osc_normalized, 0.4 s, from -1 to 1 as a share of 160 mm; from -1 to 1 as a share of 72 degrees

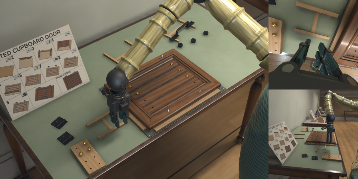R 702 0 92, -1 0 -100, -50 -87 1, 28. Base. Camera 200 982 1361, 29 -65 -70, -91 -41 1

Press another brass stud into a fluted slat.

[0.222, 0.566, -0.005, -0.001, 0.000, -0.007, 0.51, 0.000, 0.000, 0.000]
